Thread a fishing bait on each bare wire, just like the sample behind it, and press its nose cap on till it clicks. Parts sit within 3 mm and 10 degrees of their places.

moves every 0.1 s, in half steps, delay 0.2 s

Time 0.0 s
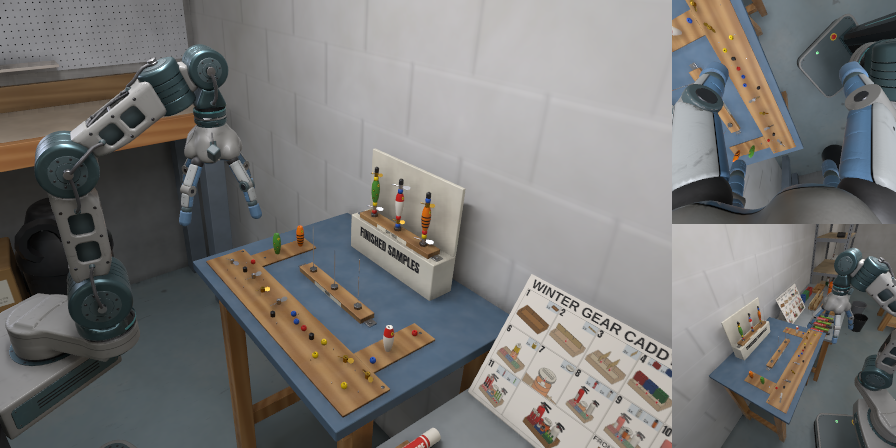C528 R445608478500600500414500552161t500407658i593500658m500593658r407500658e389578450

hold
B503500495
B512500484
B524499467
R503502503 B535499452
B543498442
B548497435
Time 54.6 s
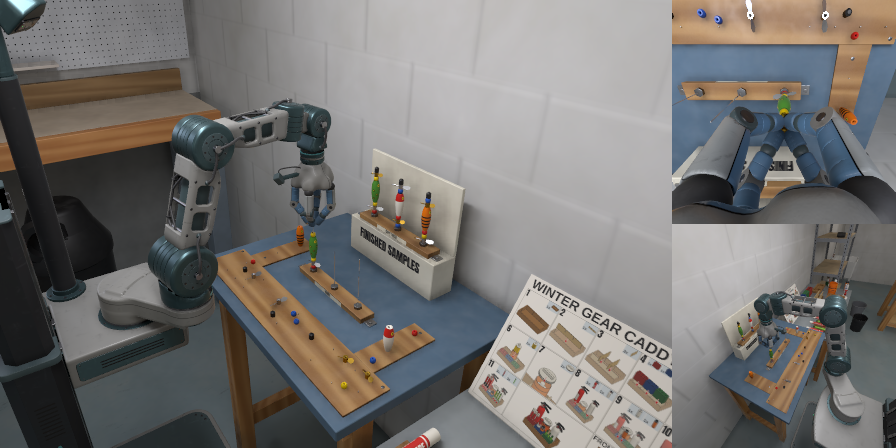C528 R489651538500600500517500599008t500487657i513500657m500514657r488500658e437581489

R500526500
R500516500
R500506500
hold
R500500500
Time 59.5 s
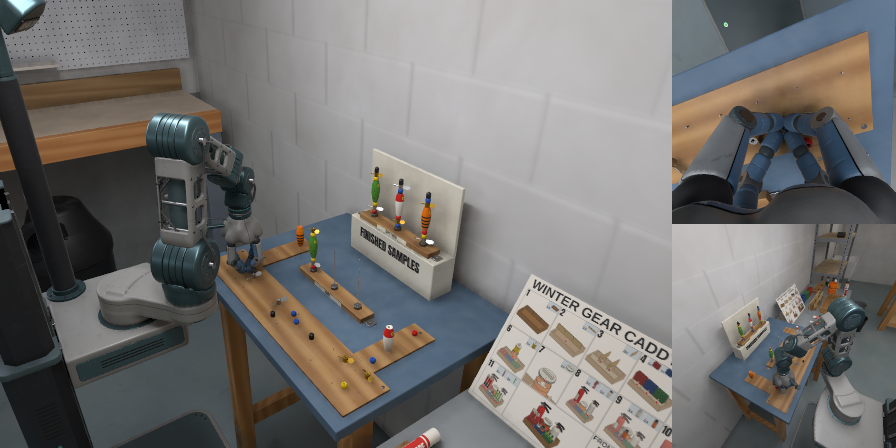C528 R441688541500600500549500587008t500487657i513500657m500514657r485500657e426579486

R510440501500494500500
R528422500500490500500
R548412497500486500500
R566414497498484500500
R579420496498482500500
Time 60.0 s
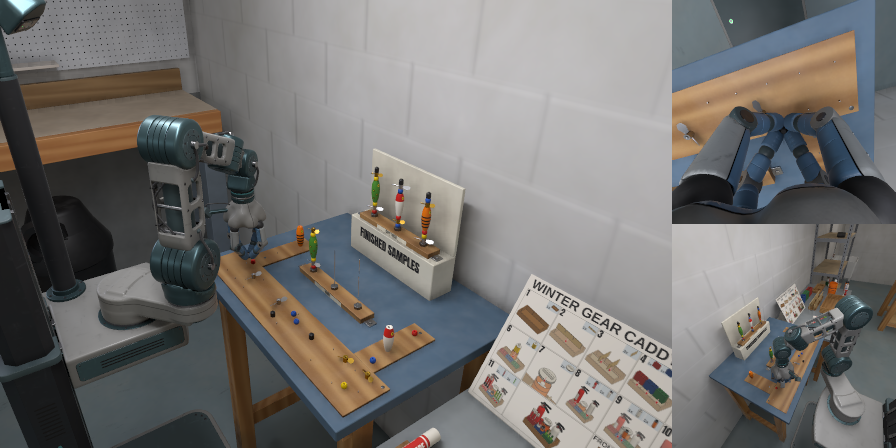C528 R449670541500600501542499591008t500487657i513500657m500514657r485500657e424578478

R586428496498482500500
R591434494498484500500
R595436495500484500500e530506524
R594440497500482498500e538508527
R593446495500484498500
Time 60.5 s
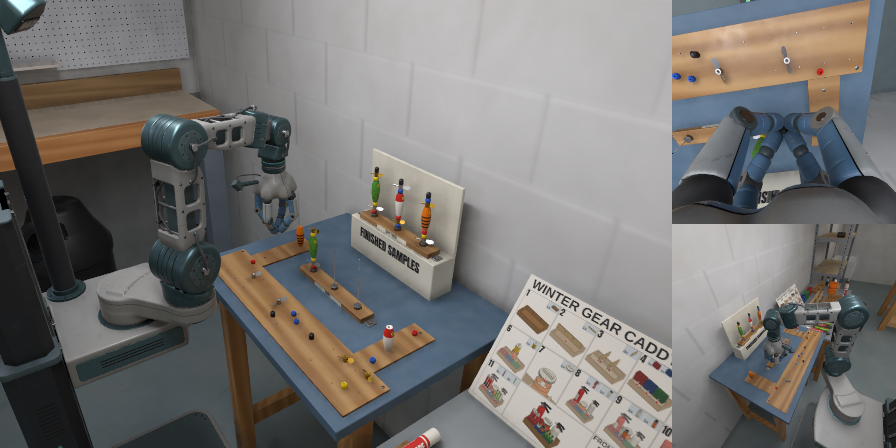C528 R470652540499600500528500596008t500487657i513500657m500514657r485500657e428579482

R585454496500486498500
R562470498498490500500
R538486499498494500500
R518496501500496498500
hold
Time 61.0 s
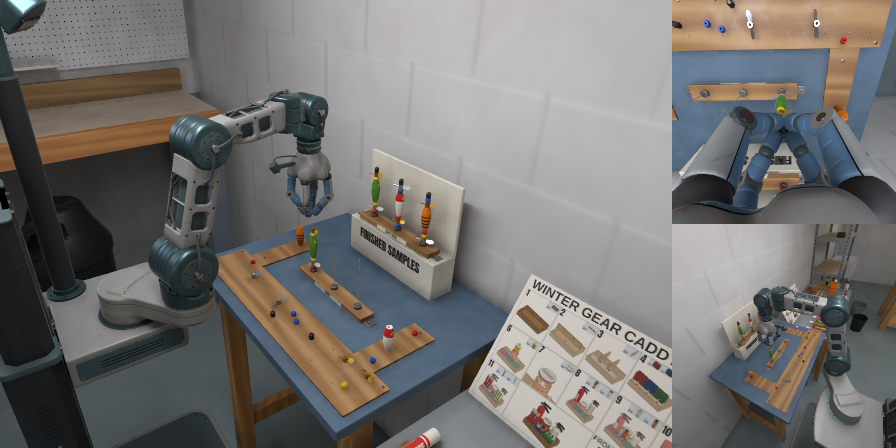C528 R489642538499600500517500599008t500487657i513500657m500514657r485500657e437581489

hold
hold
R498520500
R496538500
R498538500
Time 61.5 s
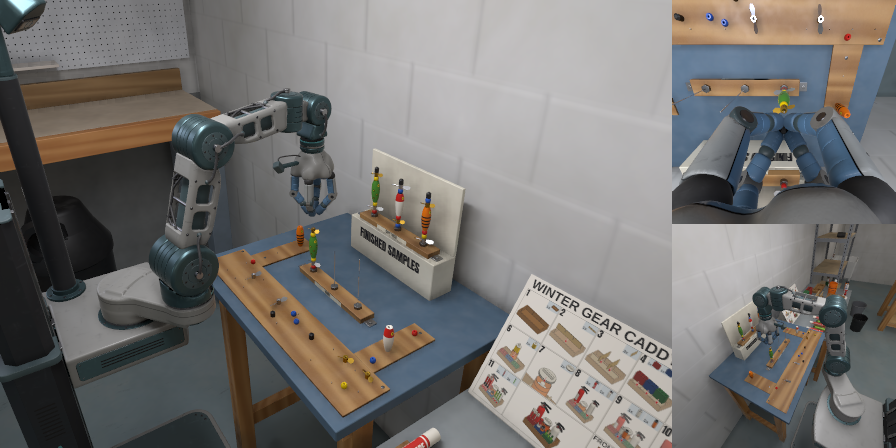C528 R489645539500600500517500599008t500487657i513500657m500514657r485500657e437581489

R500528500
R500522500
R500518498
R500514500
R500514500
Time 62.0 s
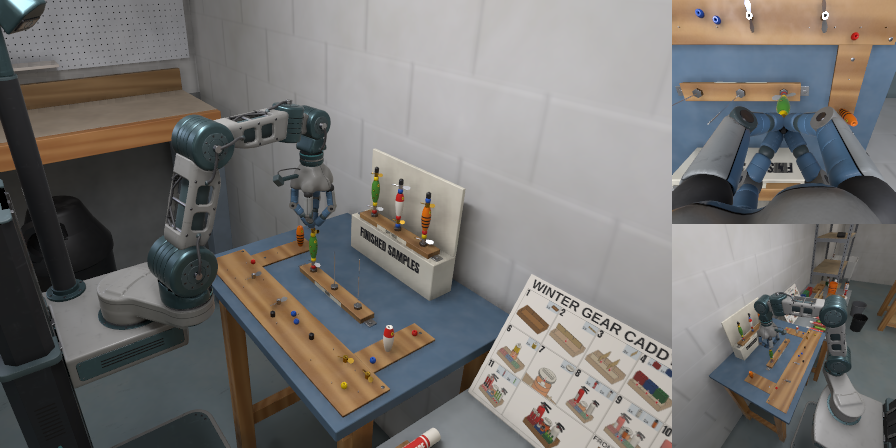C528 R489652538500600500517500599008t500487657i513500657m500514657r485500657e437581488

R500512500
R500514500
R500514500
hold
hold
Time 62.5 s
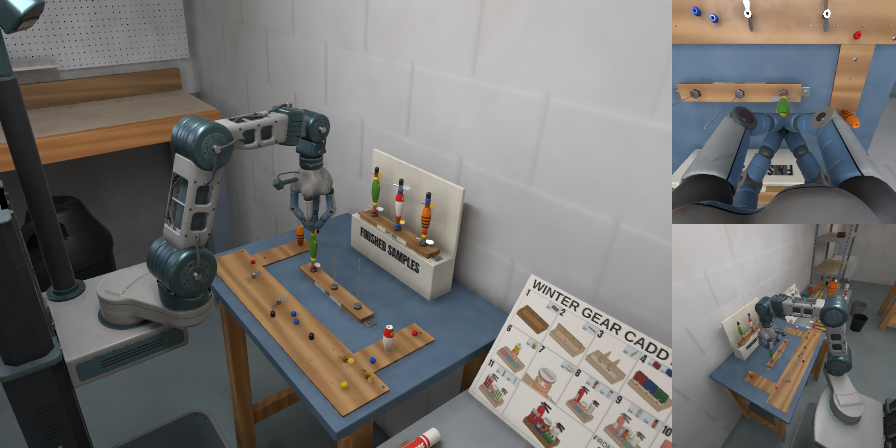C528 R489653539501600501517499599007t500487657i512500657m500514657r486500656e437581488

R500506500
R500500500
R500498500
R500496500
R500496500
R500496500
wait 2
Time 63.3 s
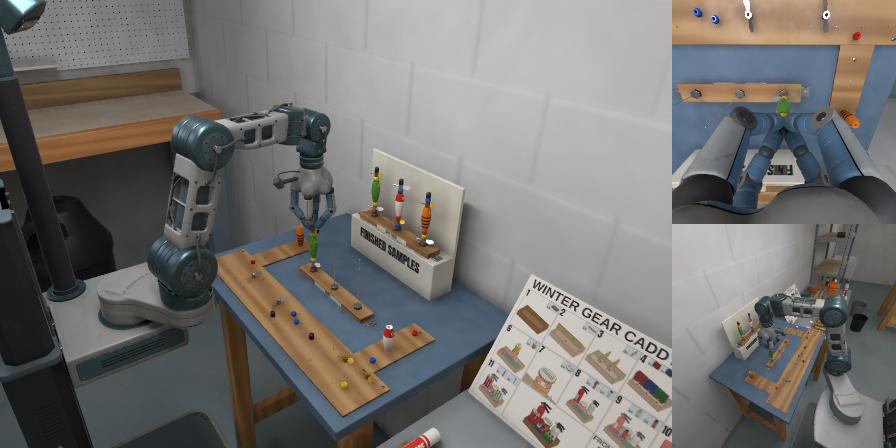C528 R489652539500600500517500599008t500487657i513500657m500514657r485500657e437581488

R500498500t500503499i497500499m500496498r503500499
Rt500501500i499500500m500500499r500500499
R500488498t500498500i502500500m500502500r498500500
R499478490t500496500i504500500m500504500r496500500
R491482461500506500500t500493499i507500499m500506500r494500500
R485496431500512500500t500494500i506500500m500505500r497500501
R479512408500516502500r498500501
R476534392498520504500m500490496
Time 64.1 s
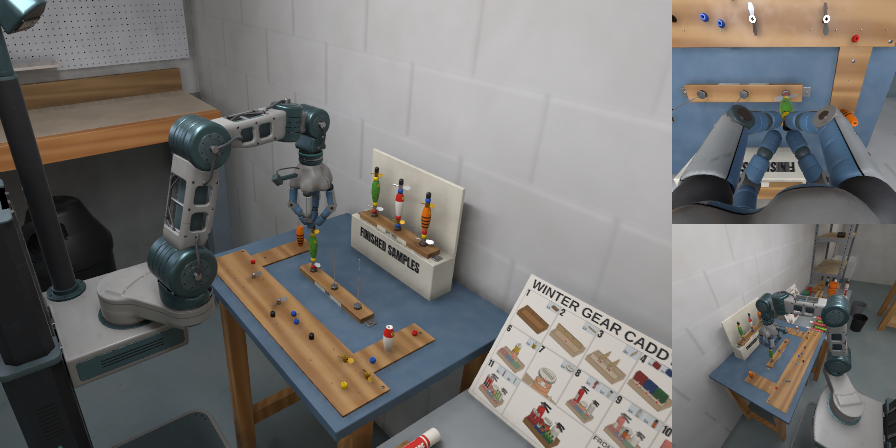C528 R487648532501600501520499598031t500480657i519500657m500530660r480500657e433580483

R475556380496524506500m500474493
R476572372491526507500m500452490
R480582370485528509500m500431490
R482584372479530512500m500407489
R487552425486520505500m500462489
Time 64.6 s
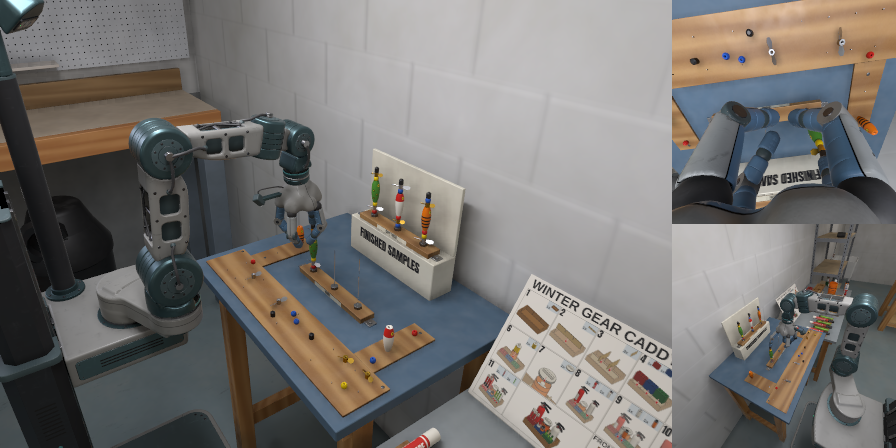C528 R481658505502600506537493593048t500479657i520500657m500546663r479500658e419578465

R485528457490512501500m500499500
R492516475494506502500m500513507
R499508490
Rm500507503
hold
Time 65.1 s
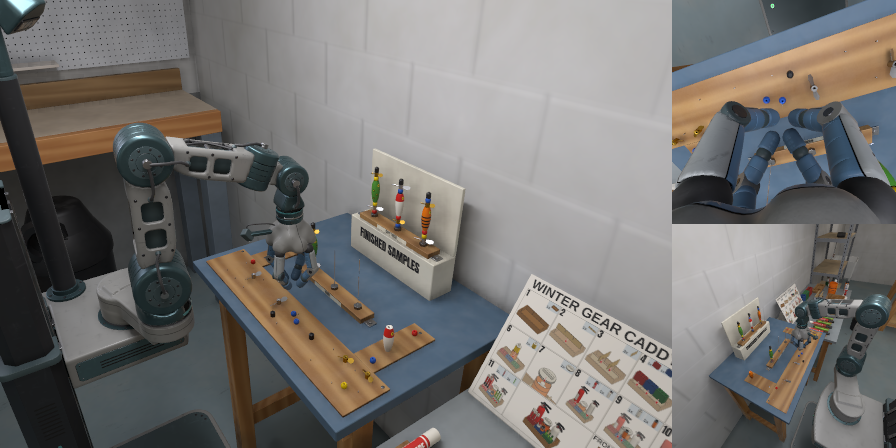C528 R479666493500600501546499589020t500479657i520500657m500518656r479500658e417578462

hold
R500510500
R500520498500502500500
R500538498500504500500
R500552498
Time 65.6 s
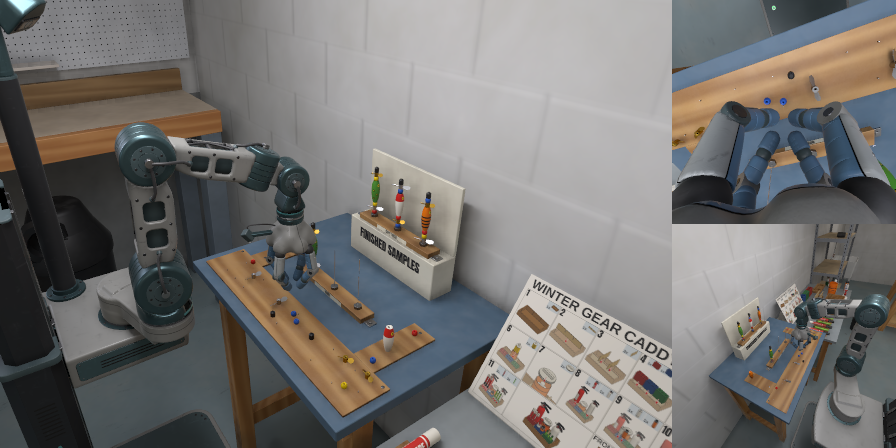C528 R479668493500600500546500589022t500479657i520500657m500520657r479500658e418578463

R500562500500504498500
R500564500500504498500
R500558500
R500548500500502500500
R500534500e518508501
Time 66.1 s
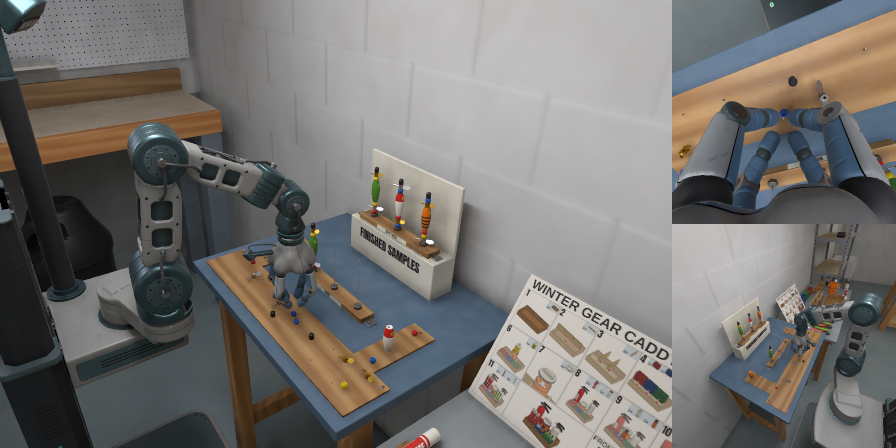C528 R479684492500600500549500587022t500479657i520500657m500520657r479500658e425579466

R500520500t500505500i495500500m500495500r506500500
R498510498
Rt500505500i495500500m500495500
Rt500505500i495500500m500495500r505500500
R498506500t500505500i495500500m500495500r505500500
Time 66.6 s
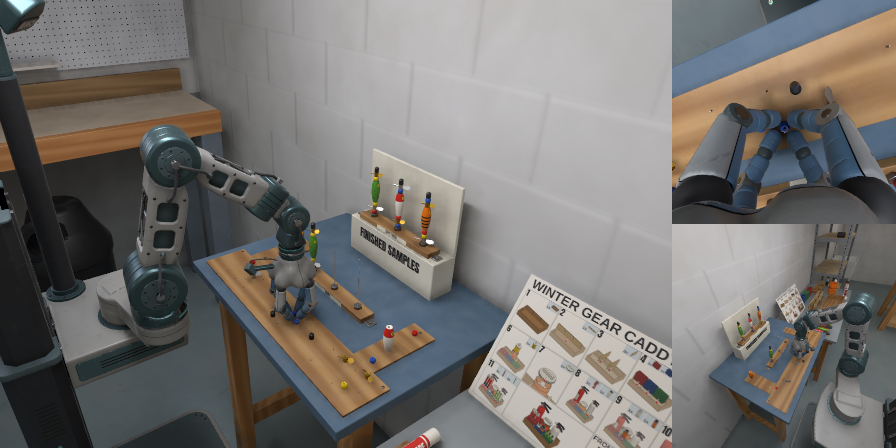C528 R479689492500600500550500587013t500484657i516500657m500516657r484500658e427580467

Rt500503500i495500500m500497500r505500500
Rt500502498i497500498m500497498r503500498
Rt500505497i493500496m500492496r507500496
Ri492500495m500491495r508500495
Rm500492496
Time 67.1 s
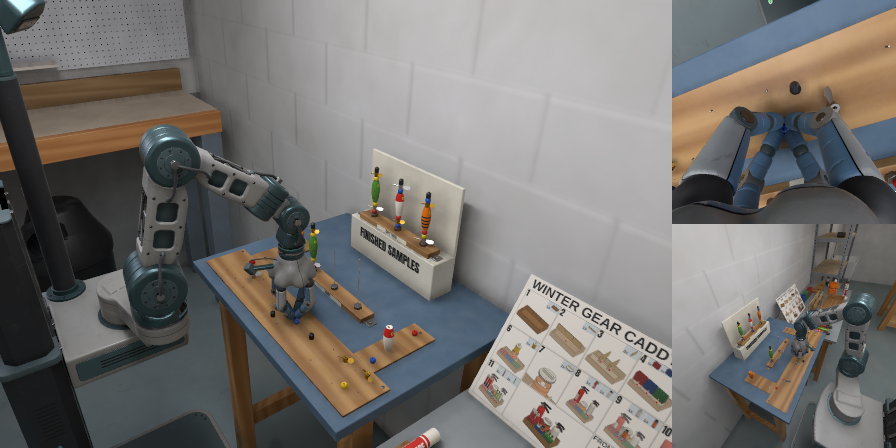C528 R479689492500600500550500587009t500486657i514500657m500514658r487500658e427580466

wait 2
R498498500
R498488500
R502464502500496500500
R506440506500492500500
R517420517500488500500
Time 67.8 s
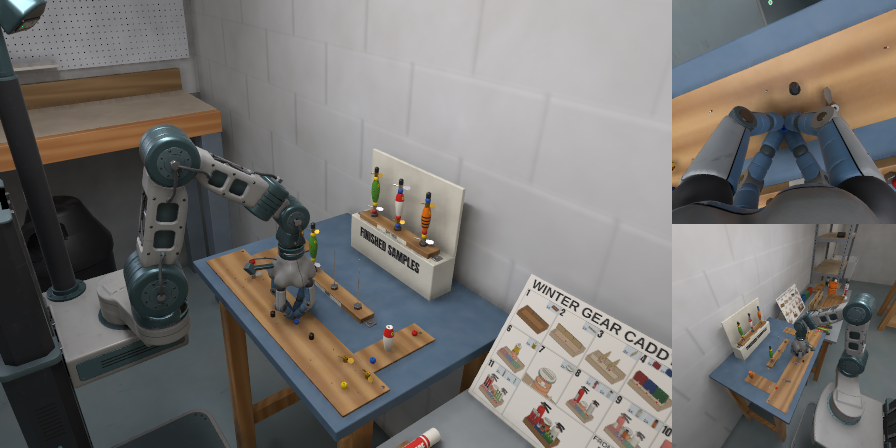C528 R479687492500600500549500587008t500486657i513500657m500514657r487500657e425580466

R528408528500484500500
R539406541500482500500
R549412550500480502500
R556418556498480502500
R558424558498480500500
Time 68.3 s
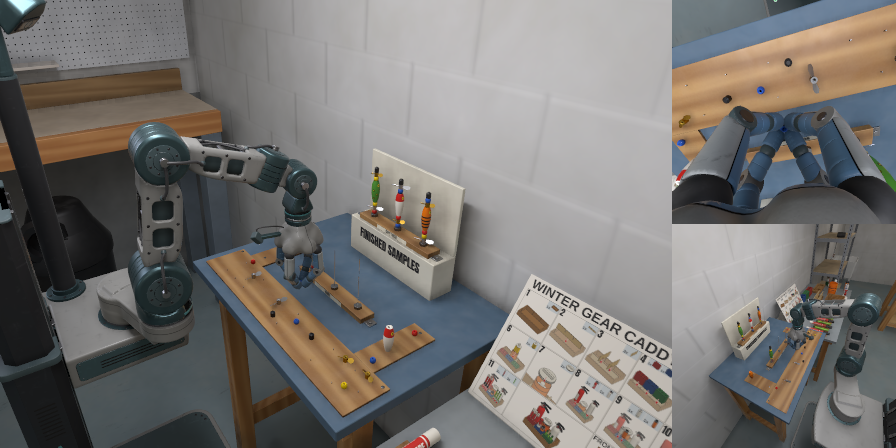C528 R487662501500600501535499594008t500486657i513500657m500514657r487500657e425579468

R558428560500480500500
R556434558500482500500
R547452549500486500500
R533470536500490500500
R519486519500494500500
